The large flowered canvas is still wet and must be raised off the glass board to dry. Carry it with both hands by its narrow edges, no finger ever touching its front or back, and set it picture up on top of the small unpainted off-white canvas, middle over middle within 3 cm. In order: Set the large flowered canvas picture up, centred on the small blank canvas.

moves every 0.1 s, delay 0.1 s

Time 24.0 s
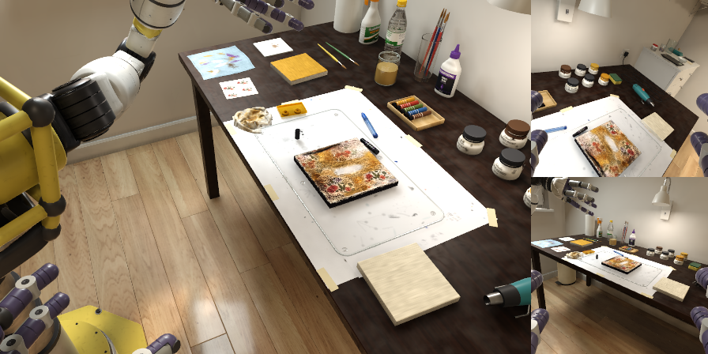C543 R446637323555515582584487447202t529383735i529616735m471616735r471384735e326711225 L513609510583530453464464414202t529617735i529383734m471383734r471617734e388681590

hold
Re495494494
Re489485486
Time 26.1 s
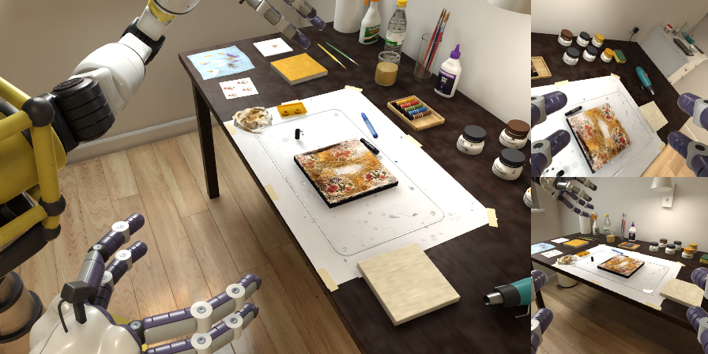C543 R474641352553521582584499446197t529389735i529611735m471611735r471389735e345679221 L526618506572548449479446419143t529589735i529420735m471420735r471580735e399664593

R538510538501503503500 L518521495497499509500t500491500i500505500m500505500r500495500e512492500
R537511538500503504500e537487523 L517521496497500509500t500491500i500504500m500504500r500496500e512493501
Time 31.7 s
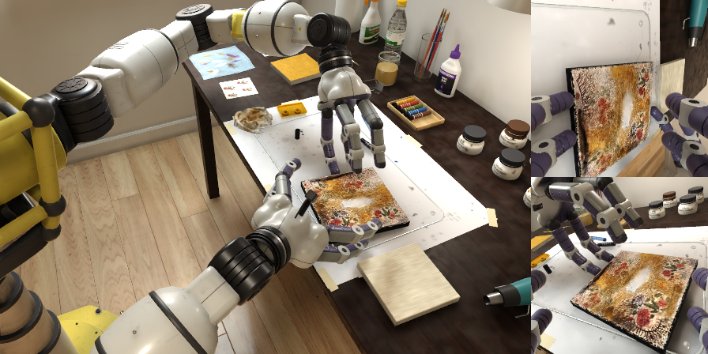C543 R534682422553534578575524438198t529388735i529612735m471611734r471389734e399676284 L555682455519571432518429432123t529574735i529426735m471425735r471574735e447649581

L480500502m500501500e485505507
L474500498m500501500e484506507
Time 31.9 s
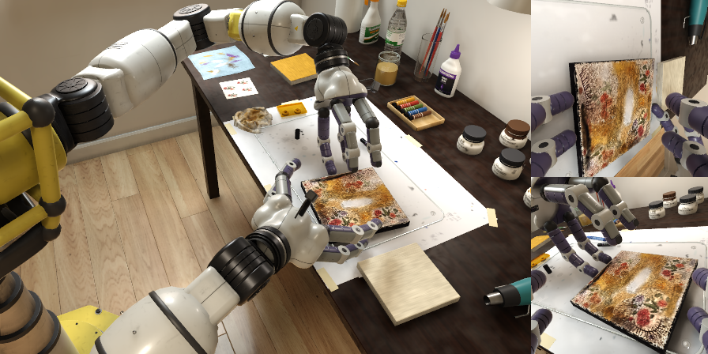C543 R534682422553534578575524438198t529388735i529612735m471611734r471389734e399676284 L552682456519570432518429432123t529574735i529426735m471425735r471574735e445649582

L472500495m500499500
L477501494500501501500m500499500
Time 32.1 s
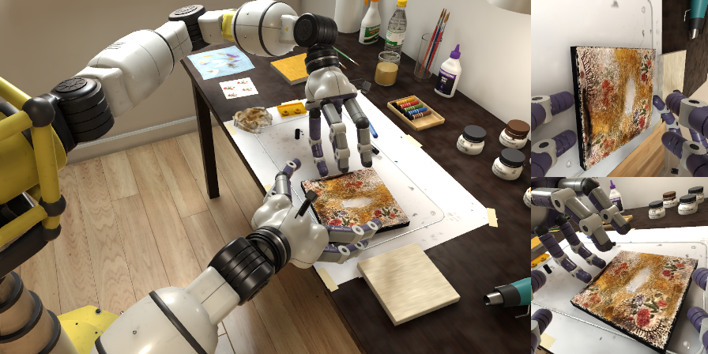C543 R534682422553534578575524439198t529388735i529612735m471611734r471389734e399676285 L545681455520570432518429432123t529574735i529426735m471426735r471574735e439650584

L484501494m500499500
L493501497m500501500
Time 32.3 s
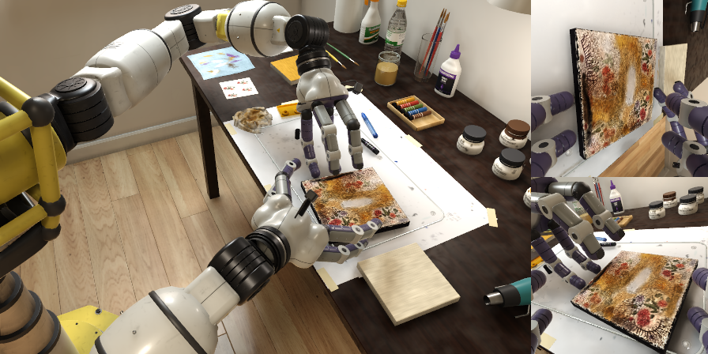C543 R534682422553534578575524438198t529388735i529612735m471611734r471389734e398676285 L541682453519571432518429432123t529574735i529426735m471425735r471574735e438650585

Lm500501500
L500500500
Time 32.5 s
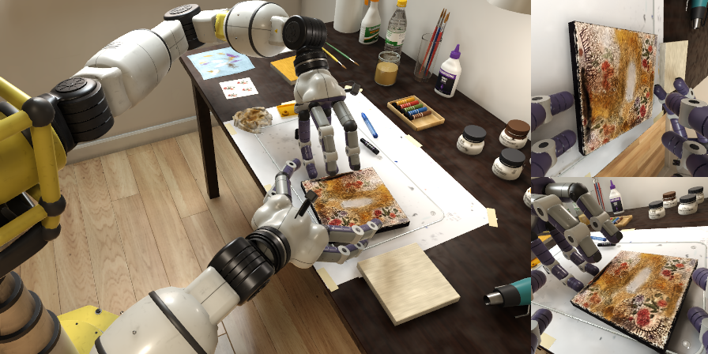C543 R534682422553534578575524438198t529388735i529612735m471611734r471389734e398676284 L540682453519571432518429432123t529574735i529426735m471426735r471574735e438650585

hold
hold
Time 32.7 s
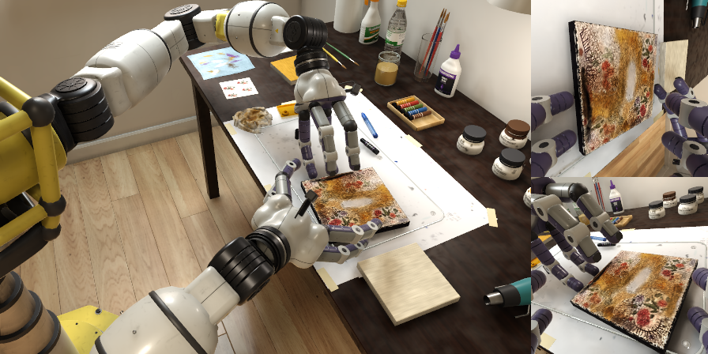C543 R534682422553534578575524438198t529388735i529612735m471611734r471389734e398676284 L540682453518570431518429432123t529574735i529426735m471426735r471574735e438650585

hold
Re502490497
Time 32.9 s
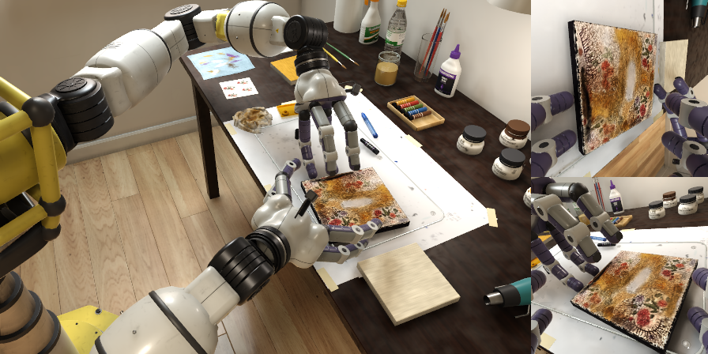C543 R534682422553534578575524438198t529388735i529612735m471611734r471389734e398676285 L540682453518570431518429432123t529574735i529426735m471426735r471574735e438650585

Re502483494
Re502481494
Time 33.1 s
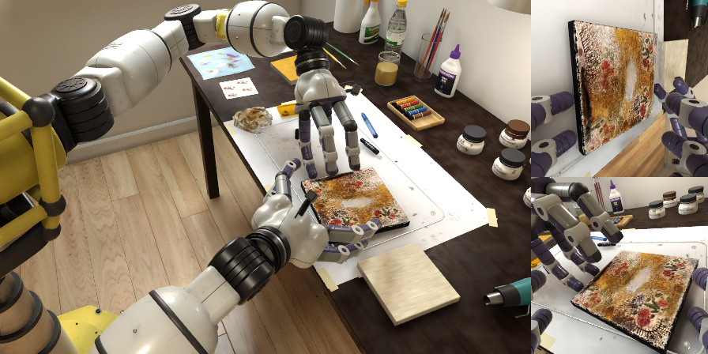C543 R534682422553534578575524438198t529388735i529612735m471611734r471389734e399672283 L540682453518570431518429432123t529574735i529426735m471426735r471574735e438650585

R502500500e501485496 L501500500
R504500501501500499500e502491500 L504500501
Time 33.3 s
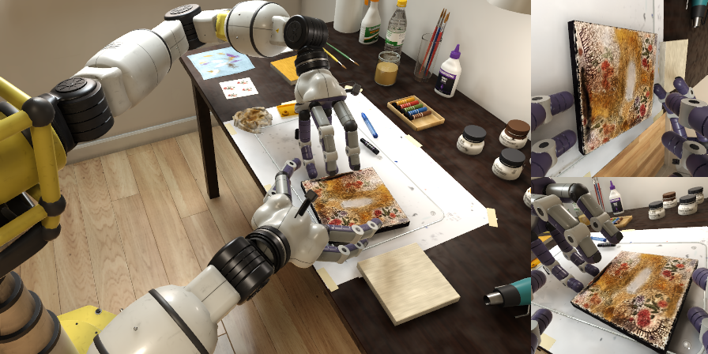C543 R534682422553534578575524438198t529388735i529612735m471611734r471389734e399669282 L541682453518570431518429432123t529574735i529426735m471426735r471574735e438650585

R508501503503501498500e501501503 L508500503500499500500
R511500504504501497500 L511500503
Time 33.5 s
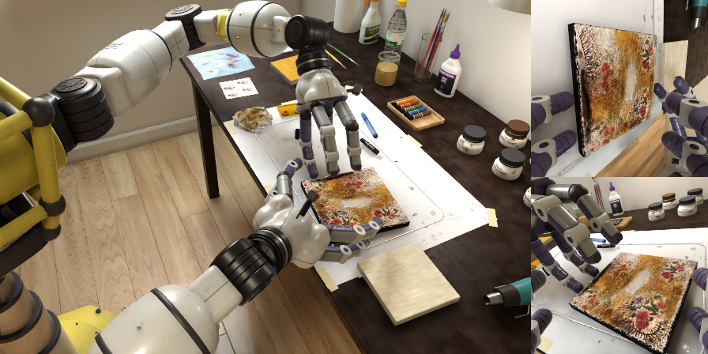C543 R535682422553533578575524438198t529388735i529612735m471611734r471389734e399668282 L542682453518570431518429432123t529574735i529426735m471426735r471574735e438650585

R513501504504501497500 L513501503500499500500
R512501504504502497500 L513501501
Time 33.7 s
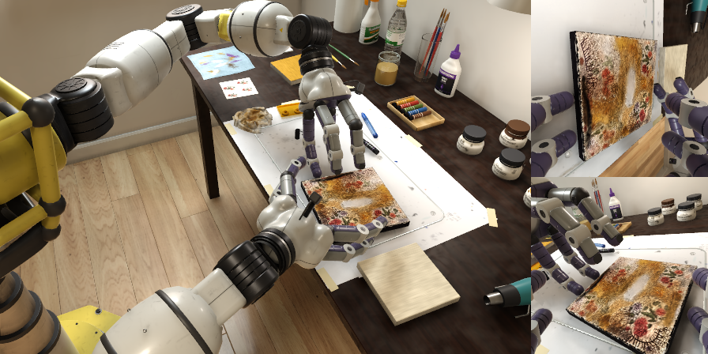C543 R539682423555528579575525439198t529388735i529612735m471611734r471389734e400672286 L545682454518570431519429432123t529574735i529426735m471426735r471574735e440650584

R508501504504502497500 L510500498500499500500
R505500503 L507500494i500499500
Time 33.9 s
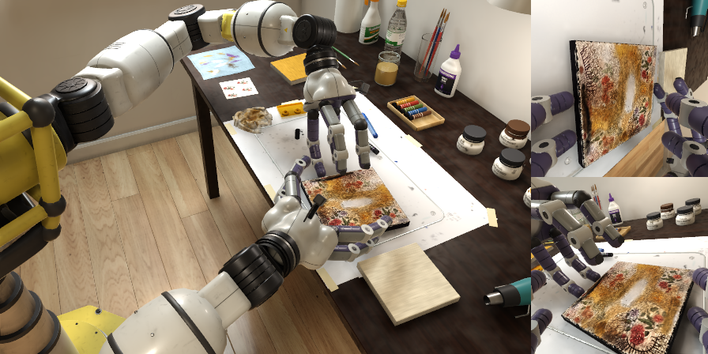C543 R541682424556525579575525439198t529388735i529612735m471611734r471389734e400675288 L547682454518570431519429432122t529574735i529426735m471426735r471574735e442650583

L505500490
L504500487
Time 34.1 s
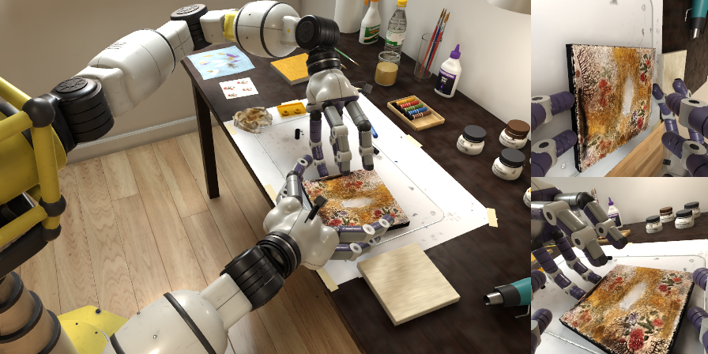C543 R541682425556524579575525439198t529388735i529612735m471611734r471389734e400676288 L548682453518571432520429432123t529574735i529426734m471426735r471574735e443650583

R500501500 L504500483m500499500
Rm500499501 L505500482
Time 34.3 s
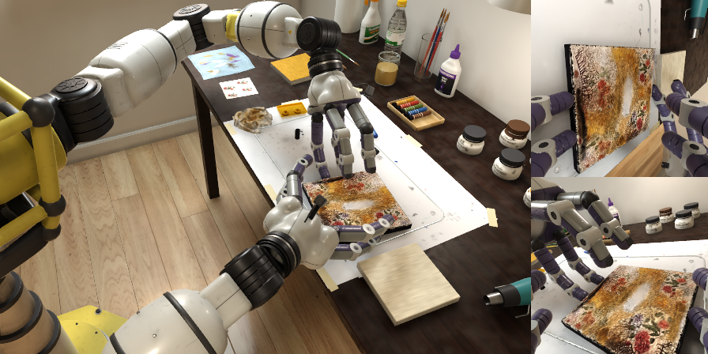C543 R542682424557524579575525438198t529388735i529612735m471615733r471389734e400676288 L549682449519571432520430432124t529574735i529424734m471424734r471574735e447649581

R500498502 L505499483m500501501
R499496503m500493503 L504497486499500499500i500503501
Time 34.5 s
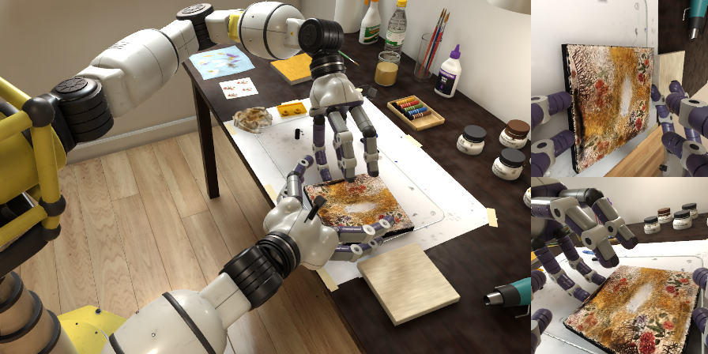C543 R542682424558525578574524438198t529388735i529612735m471620732r471389734e400675288 L550681446519572433520430431127t529574735i529422734m471422734r471574735e450648580

R499491503m500489504 L502493488i500505501m500504501
R499486502m500485505 L502487489m500506500
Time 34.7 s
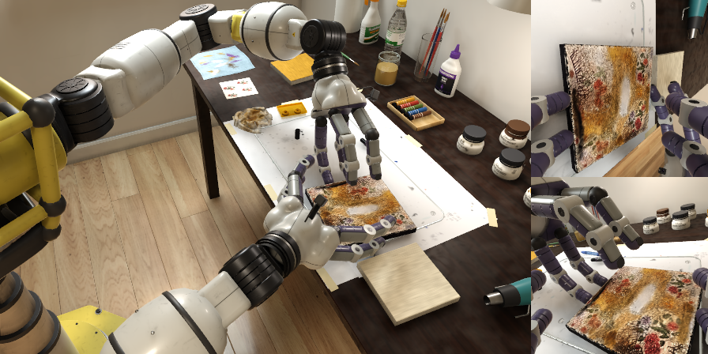C543 R542680423558525578574524437198t529388735i529612735m471622731r471389734e400673287 L551680444519572433520431431128t529574735i529420734m471421735r471574735e452648579

R499483500m500483506 L503484489i500508501m500507500
R499483499m500481506 L504484488i500509501m500508500
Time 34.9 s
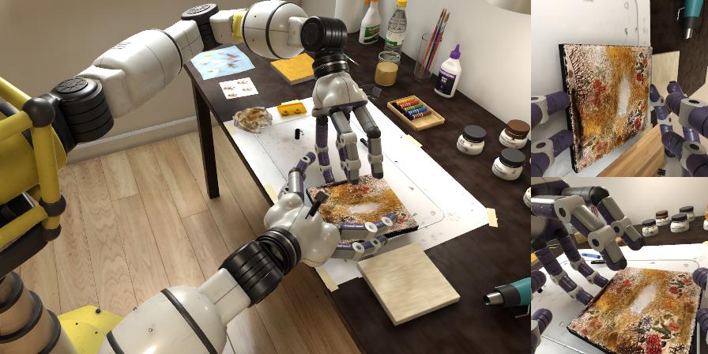C543 R542678423558525577574524437198t529388735i529612735m471622731r471389734e400672287 L551678443519572433520430431128t529574735i529420734m471421735r471574735e452648578

R500486499m500479507 L504487489i500510501m500508500
R500491500m500477507 L503490491i500510500m500509500
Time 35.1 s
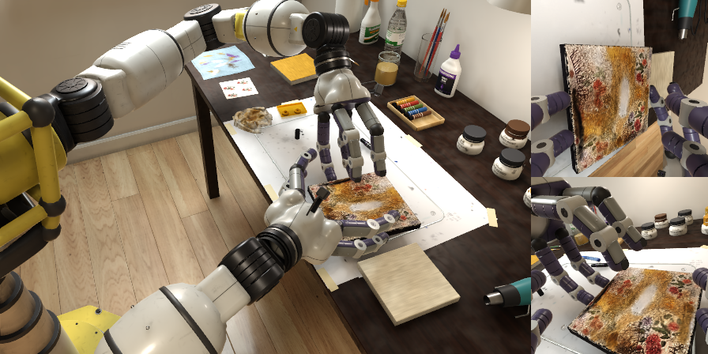C543 R543674421558525577574524437198t529388735i529612735m471621731r471389734e400670286 L552675441519572433520431431127t529574735i529421735m471422734r471574735e455647577

R499494502m500476507 L502494493i500510500
Rm500476507 Li500510500m500509500
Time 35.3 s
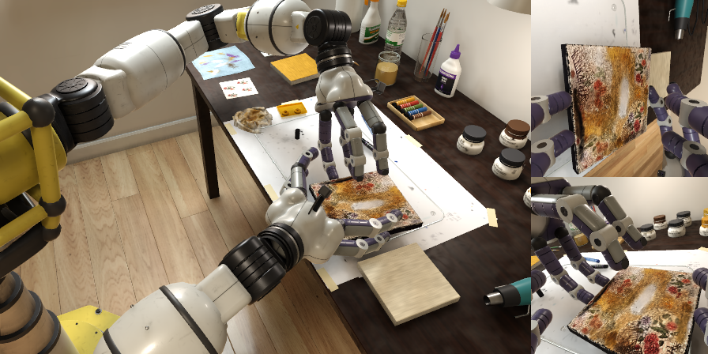C543 R543673420558525577574524437198t529388735i529612735m471618732r471389734e400669286 L552673440519572433520431431125t529574735i529423735m471424734r471574735e457647576

Rm500476507
Rm500477507 Li500509500
